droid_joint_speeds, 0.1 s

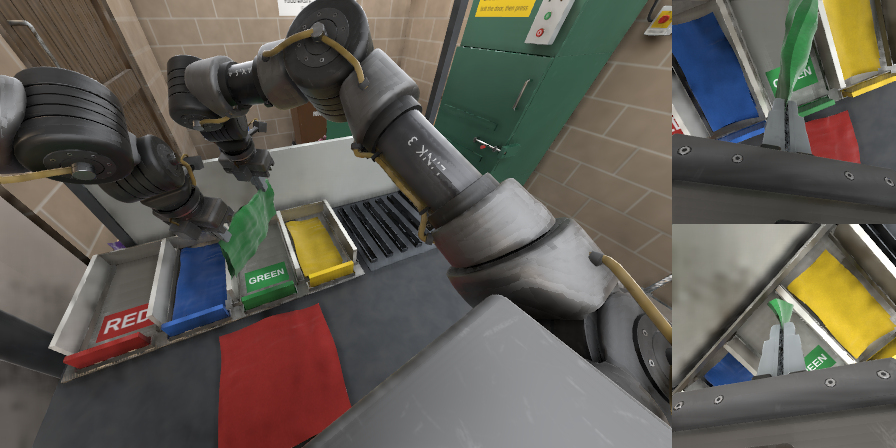R joints 119 -3 -129 64 -73 24 14, 674 -142 219, 25 -23 -94, -67 -74 0, 2. L joints 124 6 -113 102 -52 14 -33, 533 -12 219, 24 -23 -94, -68 -74 1, 2. Torso joints 719. Base. Head -32 43. Camera 121 -43 564, 62 -38 -68, -52 -85 0

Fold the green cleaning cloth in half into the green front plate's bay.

[0.02, 0.10, -0.02, 0.11, 0.19, -0.07, -0.34, 0.95, 0.00, -0.26, 0.08, -0.08, -0.16, -0.07, 0.51, 1.00, 0.000, 0.000, 0.000, 0.00, 0.00, 0.00]
